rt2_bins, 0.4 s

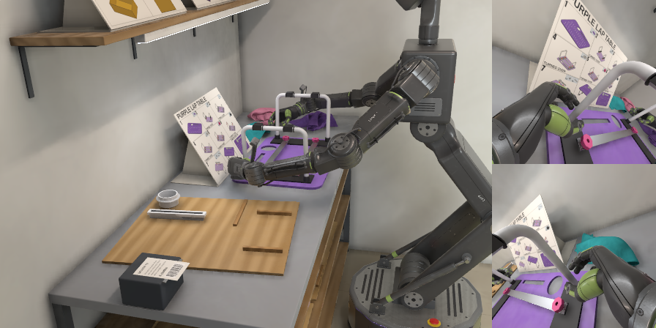R 622 -228 72, 0 93 -37, 100 0 0, 26, tips 15 28 124, 24 69 125, 6 68 125, -10 40 66, -21 39 59. L 621 225 71, 0 -96 -29, -100 0 0, 30, tips 15 -24 125, 23 -69 126, 6 -69 126, -10 -40 66, -21 -39 59. Base. Camera 33 1855 742, 31 -88 -36, -95 -32 -5

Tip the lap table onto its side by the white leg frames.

0 128 135 125 129 127 128 176 128 128 128 128 128 128 128 129 128 128 128 128 128 128 128 128 122 126 128 128 128 175 128 128 128 128 128 128 128 128 128 128 128 128 128 128 128 128 128 128
